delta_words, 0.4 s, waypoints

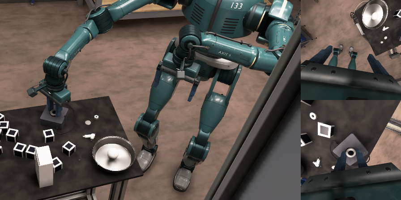R -165 1025 958, 0 100 1, -80 -1 60, 30. L 226 800 906, 0 100 0, -92 0 39, 110. Camera 1076, 13 68 72, 98 -18 0

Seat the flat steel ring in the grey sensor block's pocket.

R right 1 down 2 close 4 L right 0
